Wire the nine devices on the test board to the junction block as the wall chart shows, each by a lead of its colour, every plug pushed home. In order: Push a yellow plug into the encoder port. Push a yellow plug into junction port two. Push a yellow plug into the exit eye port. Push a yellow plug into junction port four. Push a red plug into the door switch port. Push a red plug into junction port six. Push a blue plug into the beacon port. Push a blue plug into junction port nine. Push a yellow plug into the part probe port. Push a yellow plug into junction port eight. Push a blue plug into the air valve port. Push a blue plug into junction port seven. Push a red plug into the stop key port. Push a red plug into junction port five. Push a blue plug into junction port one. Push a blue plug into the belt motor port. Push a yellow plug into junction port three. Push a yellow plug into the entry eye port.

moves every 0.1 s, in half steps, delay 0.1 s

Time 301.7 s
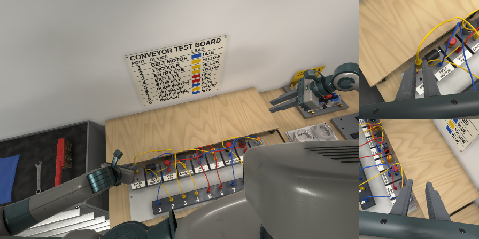C557 R584673372446582521535499594029e685604304 L430713326514585550596500473014e360620245

L484562470530492491500
L485562471529498492500
L487556478529508492500
L491548484530514494500
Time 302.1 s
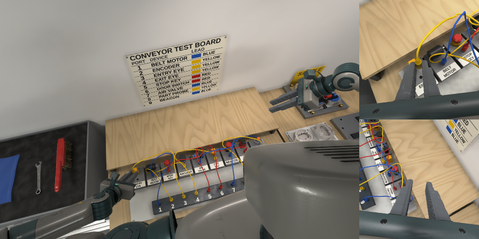C557 R584673372446582521535499594029e685604304 L428724321516574566597499477014e361624237

L496548488524516496500
L500552493
L502546499506506498500
L501528502502502499500
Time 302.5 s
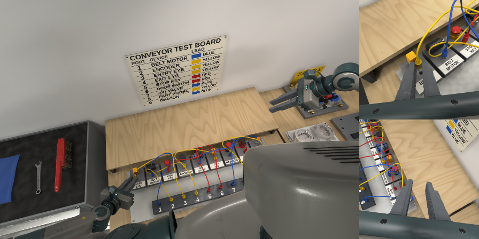C557 R584673372446582521535499594029e685604304 L427733319523564573595500470014e362629234

L500510500
hold
hold
hold
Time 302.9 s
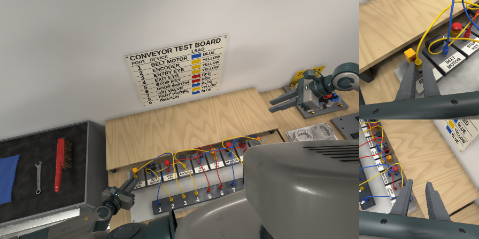C557 R584673372446582521535499594029e685604304 L427736320524564573595499469014e363632235

hold
L502498499
L503498500
hold
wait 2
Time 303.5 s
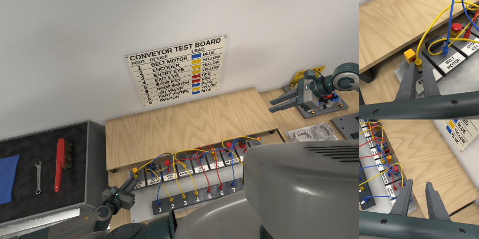C557 R584673372446582521535499594029e685604304 L427735320524564573595499469014e363632235

hold
L499504496
L499508496501500502500
L498512497
L499512498
L499512498
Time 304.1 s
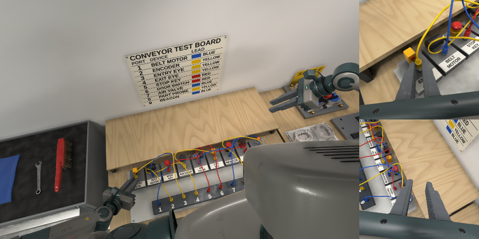C557 R584673372446582521535499594029e685604304 L427737320524564573595500469014e363633236

L500514497
L500514497
L500516497
L500518497
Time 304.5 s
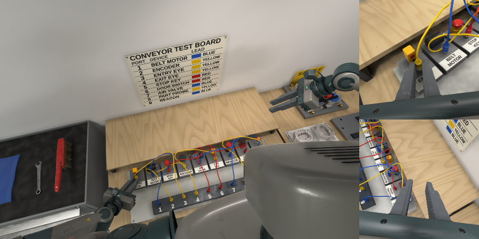C557 R584673372446582521535499594029e685604304 L427739320523563574595500469014e364634236

L500520497
L502520499
hold
hold
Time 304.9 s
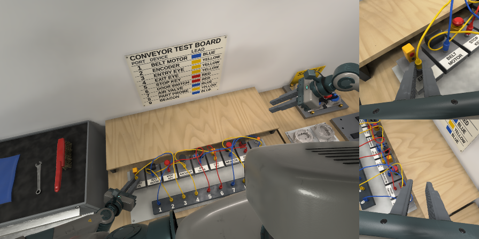C557 R584673372446582521535499594029e684603304 L427740320523563574595501469014e364636236

L500510497
L499504498
L500500497
L500496497
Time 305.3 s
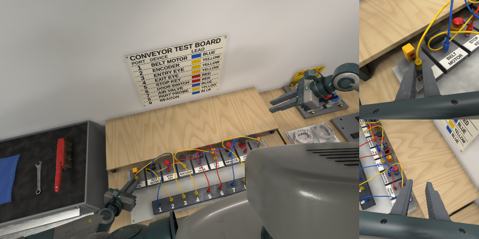C557 R584673372446582521535499594029e684604304 L427740320524563574595500469014e364635236

hold
hold
hold
hold
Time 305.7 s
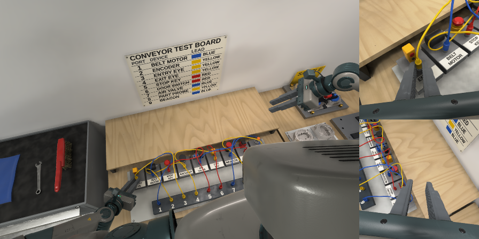C557 R584673372446582521535499594029e685604304 L427740320523564573595500469014e364635236

L502496499500500500514
L502496499500500500510
hold
hold
L499494498496500501500
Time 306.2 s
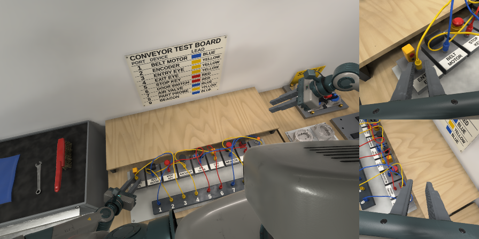C557 R584673372446582521535499594029e685604304 L427740320523564573595500469024e364635236

L498482497486500505500
L497470495476500507500
L497462492470502509500
L500454490468502510500
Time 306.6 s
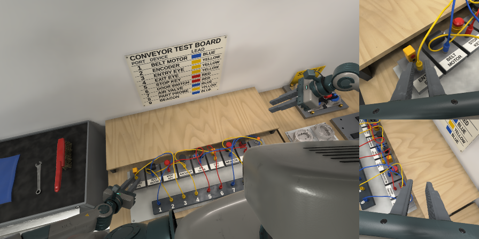C557 R584673372446582521535499594029e685604304 L427737320522569569595500470024e363632237

L504444488468504510500
L505438487466506511500
L505434487466508511516
L503424483466514511500
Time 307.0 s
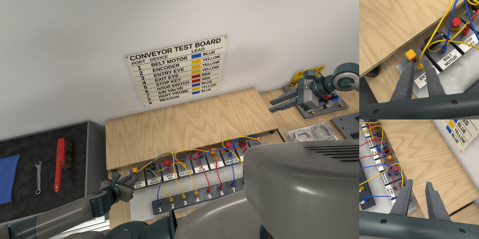C557 R584673372446582521535499594029e685604304 L426728319518582554595501468024e361623239

L498414477466520514500
L490408468475526510500
L475412457499526498500
L457418449520524486500
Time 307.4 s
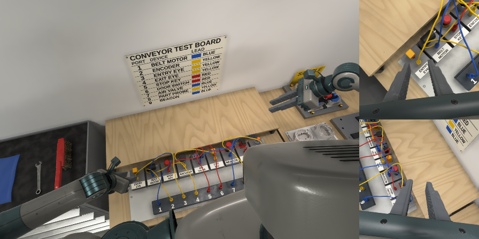C557 R584673372446582521535499594029e685604304 L426714315516592536591501458040e360615239

L450428449526520484500e528440334
L451438461519518489500e528456368
L460454477508518497500
L465466492500520503500
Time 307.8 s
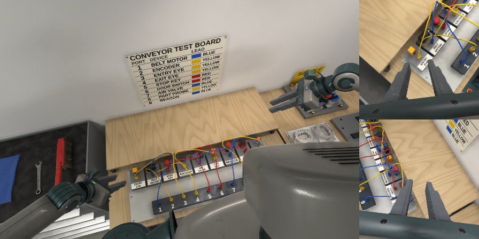C557 R584673371446582521535499594029e685604304 L419701307527587542584500446040e363605213

L474476501492520506500
L479482505489520508500
L482482505487520509500
L481480504488518511500
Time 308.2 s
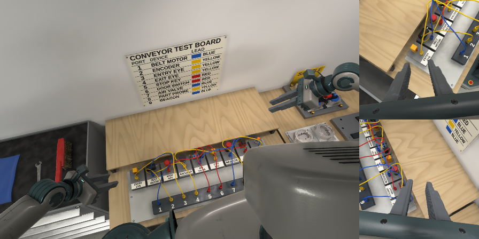C557 R584673372446582521535500594029e684604304 L413696307530588536577500437040e364603210

L482478503488516511500
L483478504491514511500
L485480503492512510500
L487482502493508507500
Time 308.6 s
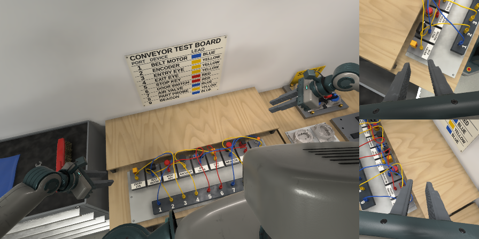C557 R584673372446582521535499594029e685604304 L410693308528592527570500429040e363604214

hold
L496494498497502502500
L500498497
hold
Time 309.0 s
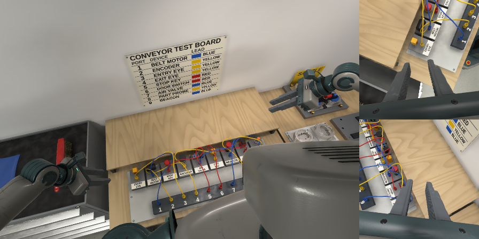C557 R584673372446582521535499594029e685604304 L408690308525594523568500426040e362604216

hold
hold
hold
hold
